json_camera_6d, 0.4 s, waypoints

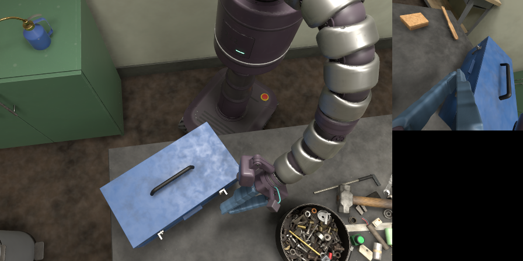R 90 240 947, -66 57 49, -75 -47 -46, 0. Camera 1134, 1 -34 -94
{"arm": {"position": [0.090, 0.240, 0.947], "rotation": [0.032, 0.673, -0.739, -0.752, -0.471, -0.461], "gripper": 0.000}}

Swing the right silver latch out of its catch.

{"arm": {"position": [0.088, 0.240, 0.952], "rotation": [0.048, 0.680, -0.732, -0.757, -0.454, -0.471], "gripper": 0.000}}
